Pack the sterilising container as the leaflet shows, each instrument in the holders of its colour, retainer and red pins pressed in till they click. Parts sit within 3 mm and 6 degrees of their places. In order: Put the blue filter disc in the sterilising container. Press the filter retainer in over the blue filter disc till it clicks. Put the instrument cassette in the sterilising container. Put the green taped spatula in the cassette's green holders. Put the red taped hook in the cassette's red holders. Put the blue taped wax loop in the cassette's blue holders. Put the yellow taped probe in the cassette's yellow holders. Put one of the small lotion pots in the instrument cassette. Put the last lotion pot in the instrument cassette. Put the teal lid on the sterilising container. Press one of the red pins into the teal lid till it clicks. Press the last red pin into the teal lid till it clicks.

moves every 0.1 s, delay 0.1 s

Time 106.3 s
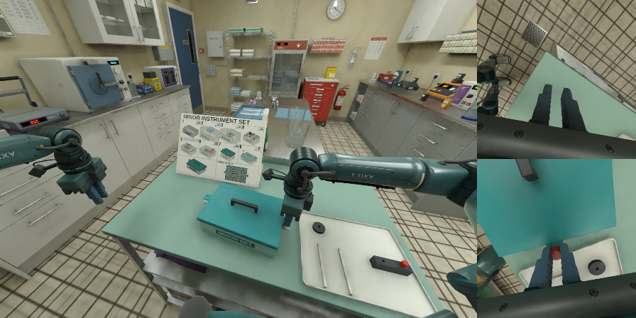C534 R537611327500600500540500591014e609551305 L388604342499600500489500599016e381534269

hold
hold
hold
R500488501
R503476500
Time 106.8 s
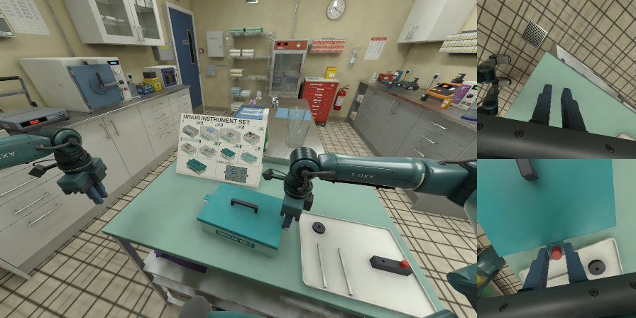C534 R537610327500600500540500591024e609551305 L388604341499600500489500599016e381534269

R518476494
R534482488
R544491485
R547498484
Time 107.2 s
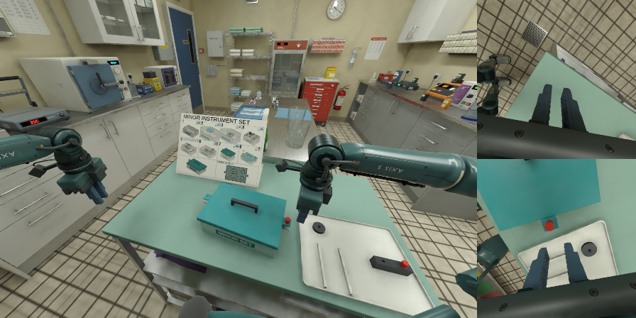C534 R547601324500600500540500591024e615547298 L388604341500600500489500599016e381534269

R548502483
R549504483
R549505484
R548506484
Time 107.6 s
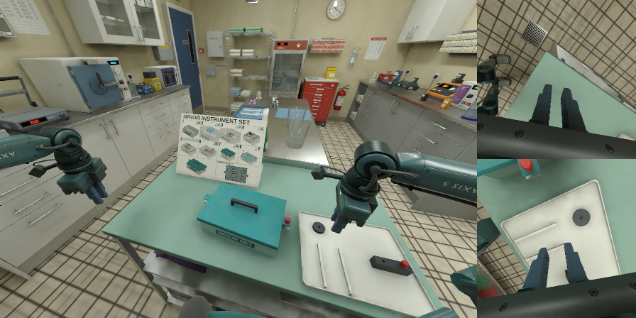C534 R571602316499600500540500591024e630545269 L388604342500600500489500599016e381534269

R548507483
R548507483e505497448
R548507484
R547509485
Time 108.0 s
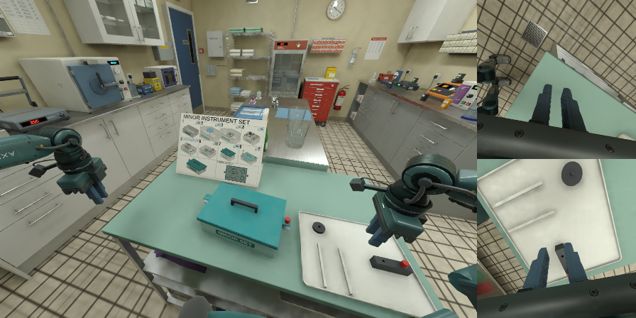C534 R589604310499600500540500592024e633543251 L388603341500600500489500599016e381534269

R546512484
R543515485e495498469
R531517489
R518516495
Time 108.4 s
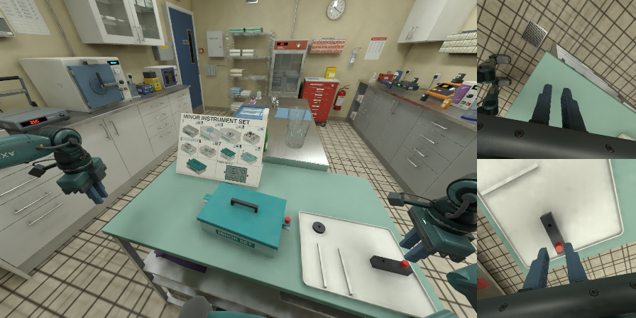C534 R609610304499600500541500591024e631541234 L388603342500600500489500599016e381534269

R507510498
hold
hold
R500500500
R500502500
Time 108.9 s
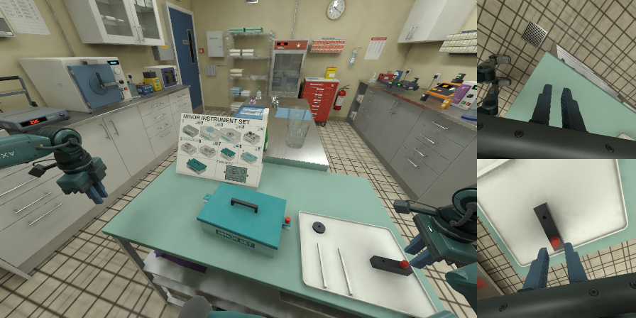C534 R612613303500600500540500591024e631540232 L388603341499600500489500599016e381534269

R499510500500500499500
R498517500
R498519499
R500516500
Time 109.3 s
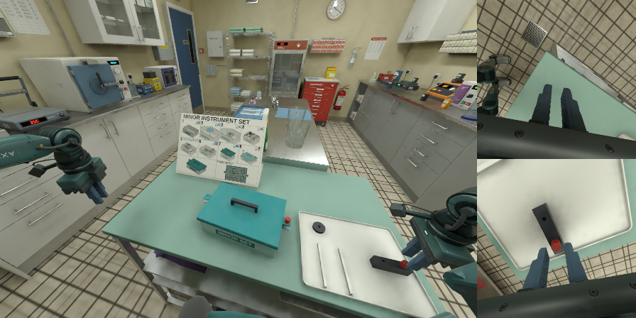C534 R611617303500600500540500591024e631540234 L388603342499600500489500599016e381534269

R500509500
R500503500
hold
R500500500500500500476
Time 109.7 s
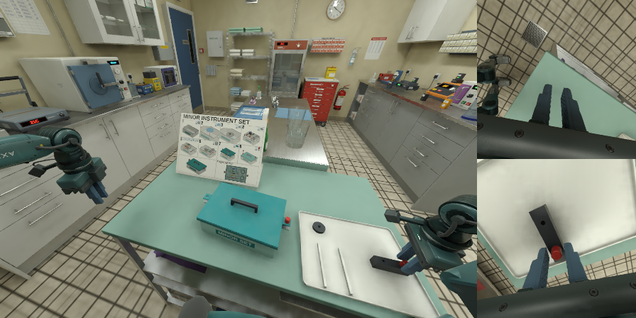C534 R611622303500600500540500591024e631540235 L388603341499600500489500599016e381534269

hold
hold
hold
hold
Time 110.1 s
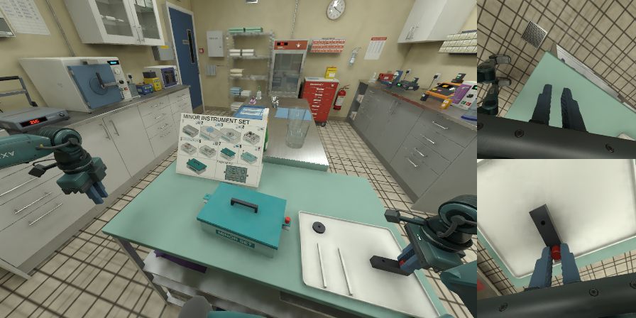C534 R611622303500600500540500591013e631540235 L388603341499600500489500599016e381534269

hold
R500493500
R500486500
R500483500
R497482500e499503495
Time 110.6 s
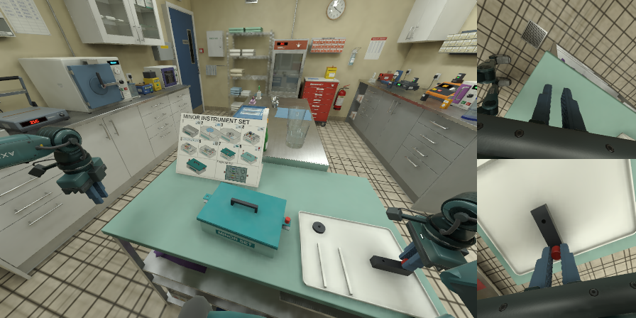C534 R611618303500600500540500591013e631540234 L388603342499600500489500599016e381534269

R487478504
R476475509
R463477514
R455481517
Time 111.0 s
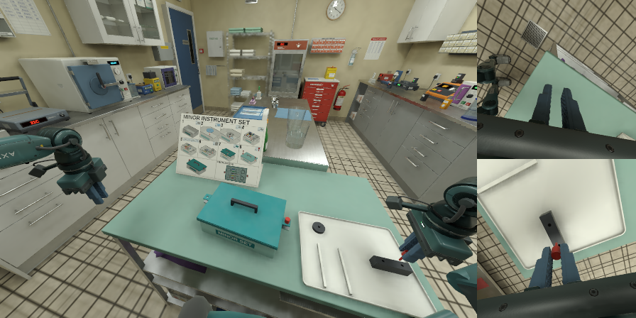C534 R605610304500600500540499591013e631541235 L388604342499600500489500599016e381534269

R451485518
R450488518
R450489518
R450490518
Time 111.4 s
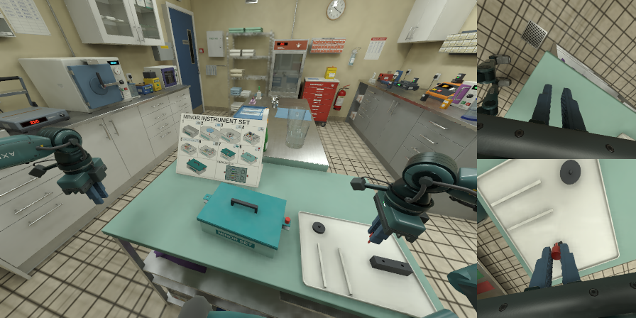C534 R585603312501600500540500591013e632543254 L388604341499600500489500599016e381534269

R450491518
R450492518
R449492519500500501500e476503557
R449493518e471500554
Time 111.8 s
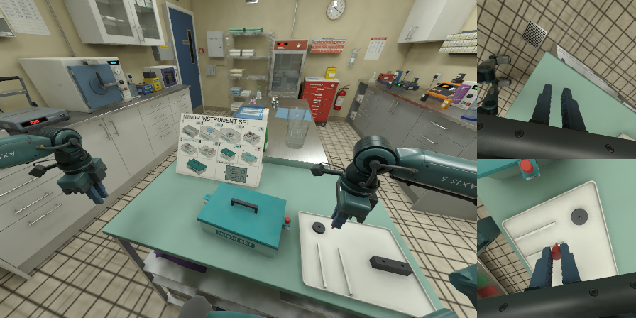C534 R563598320501600500540500592013e626546280 L388604341499600500489500599016e381534269

R450493518e466499551
R450493518e462499547
R449493518e459498543
R449494518
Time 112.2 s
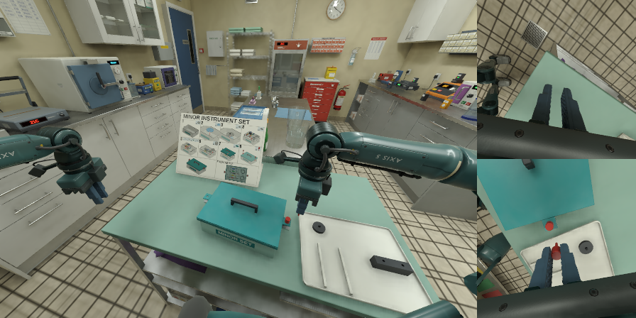C534 R541595327501600500540500591013e611545303 L388603341499600500489500599016e381534269

R450494518
R450494518
R449495518
R449497518
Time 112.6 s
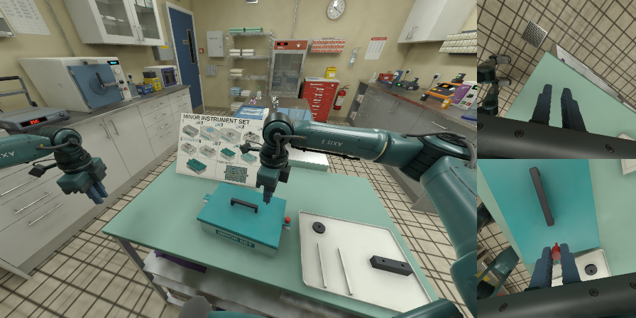C534 R519592335501600499540500592013e591544318 L388603341499600500489500599016e381534269

R450498518
R450499518
R450501519
R450505519
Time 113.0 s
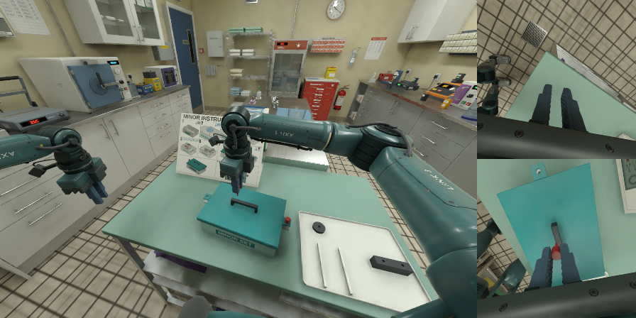C534 R496591343501600499540500591013e568544326 L388603341499600500489500599016e381534269

R452511518
R456517516
R470522512
R485523507501499501500
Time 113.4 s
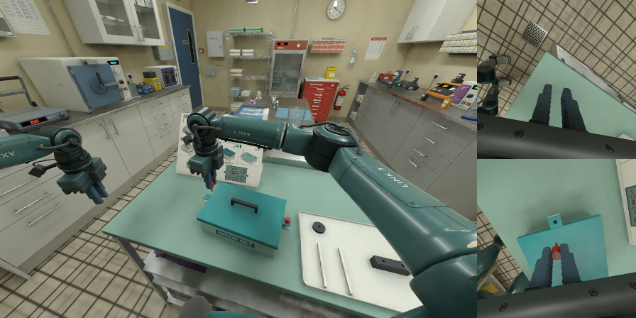C534 R473597351501600499540500592013e543546326 L388603341499600500489500599016e381534269

R496515503
hold
hold
hold
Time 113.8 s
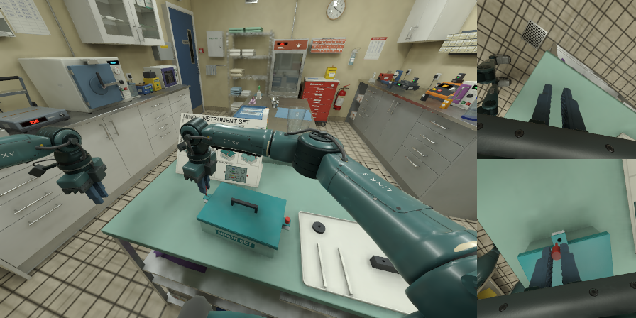C534 R471602352500600500540500592013e541548326 L388603342499600500489500599016e381534269

R502501503
R503504504
R503507503
R501510501
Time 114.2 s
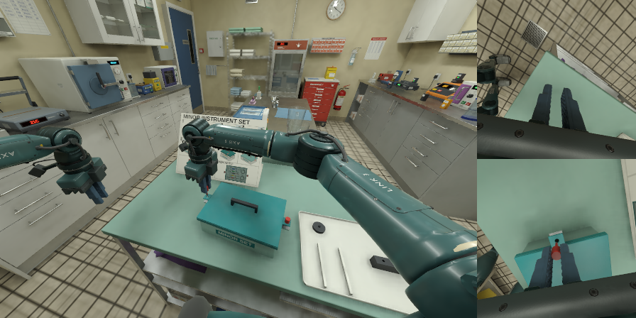C534 R472603353500600500540500592013e542548326 L388603341499600500489500599016e381534269

R500511500
R500511500
R500511500
R501513500
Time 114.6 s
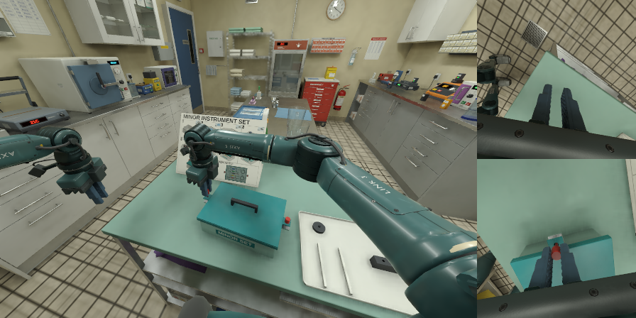C534 R472607353499600500540500592013e542551326 L388603342499600500489500599016e381534269

R501515500499500499500
R501515500
R501518500
R501517500
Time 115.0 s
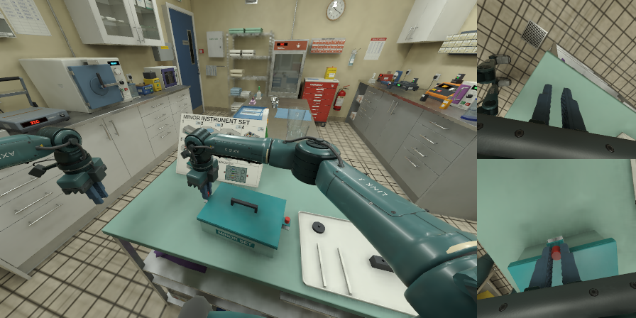C534 R471610353500600500540500592013e541552326 L388603342499600500489500599016e381534269

hold
hold
R502508500
R502503500
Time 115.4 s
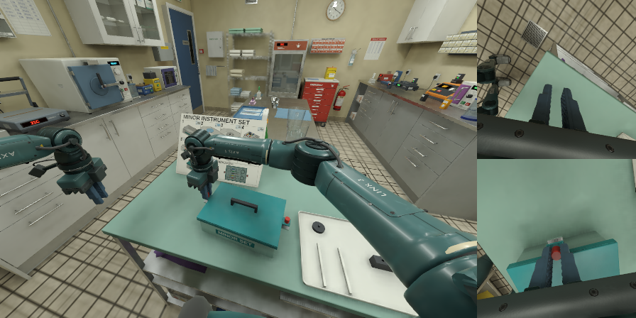C534 R471611353500600500540500592013e541552326 L388603342499600500489500599016e381534269

R501502500
hold
hold
hold
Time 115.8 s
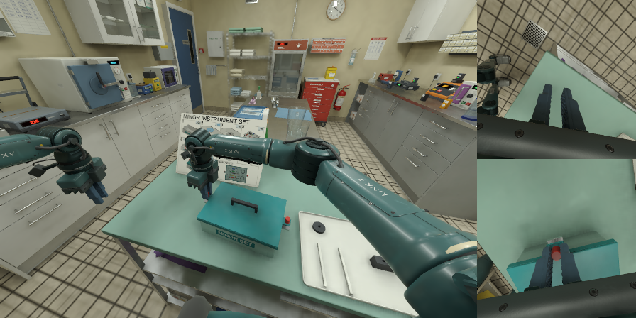C534 R471611353500600500540501592013e541552325 L388603342499600500489500599016e381534269

R501502500500500500511
hold
R501501500
hold
R500498500
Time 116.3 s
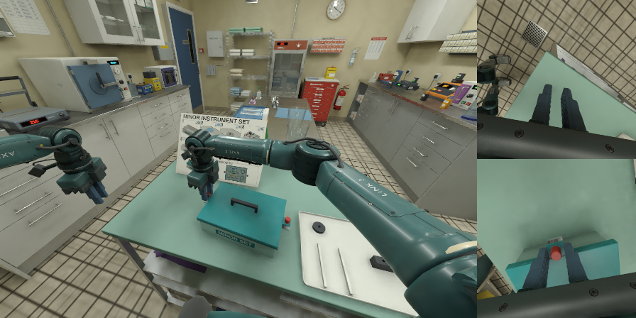C534 R472611353500600499540501592024e542552325 L388603341499600500489500599016e381534269

R500490500
R500479499
R501467498
R504458495
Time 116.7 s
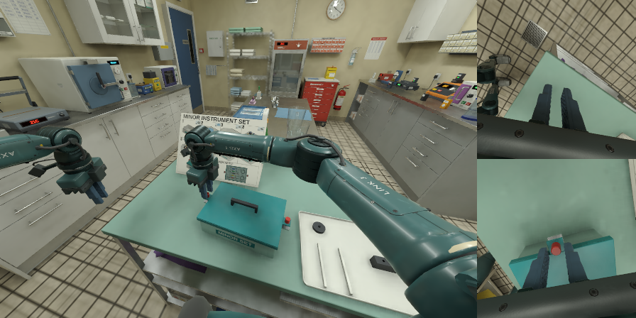C534 R472606353500600499540501592024e542550325 L388603341499600500489500599016e381534269

R510458487
R517464479
R522474472
R524483468
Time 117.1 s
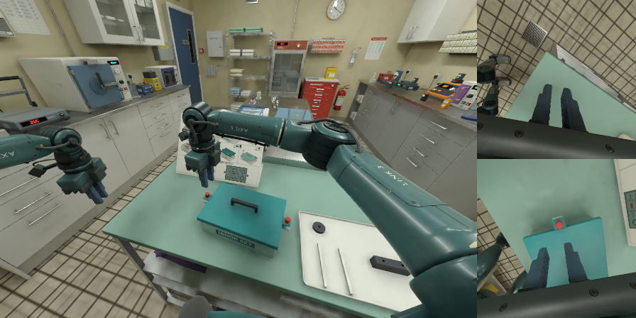C534 R477588346500600500540500592024e552541327 L388603341500600500489500599016e381534269

R521490473
R516494481
R508498490
hold
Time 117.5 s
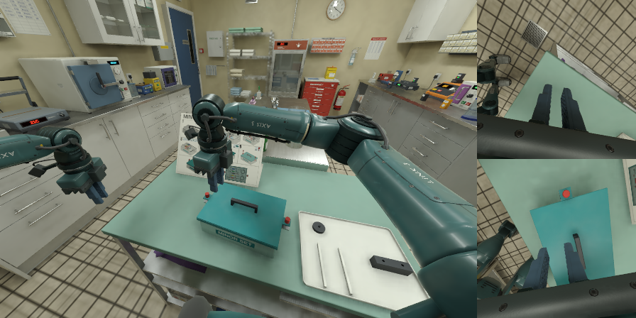C534 R486583336500600500540500592024e560540326 L388603342500600500489500599016e381534269

hold
hold
hold
hold
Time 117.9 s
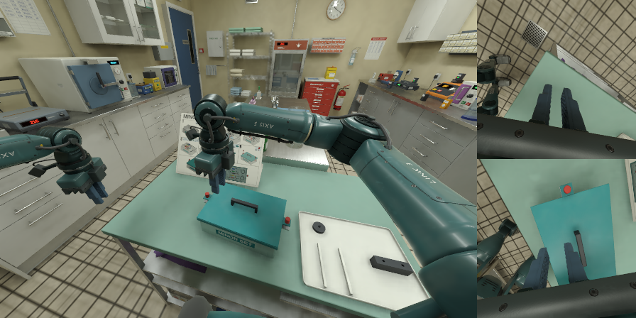C534 R486583335500600500540500592024e560540326 L388603341499600500489500599016e381534269

R500500500
hold
hold
hold
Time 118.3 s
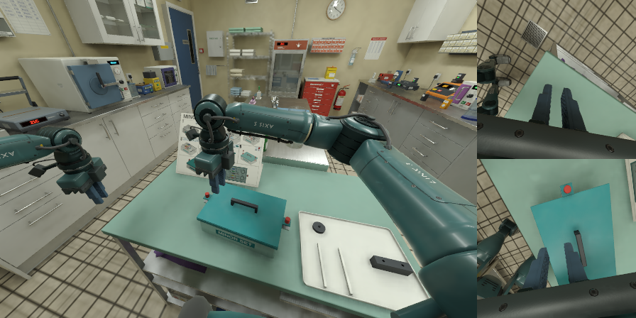C534 R486583335500600500540500592024e560540326 L388603341499600500489500599016e381534269

hold
hold
hold
hold
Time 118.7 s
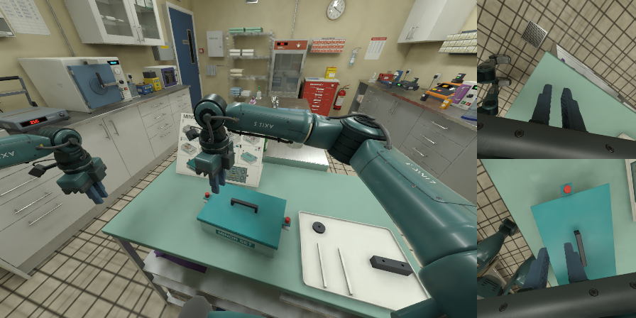C534 R486583335500600500540500592024e560540326 L388603341499600500489500599016e381534269

done
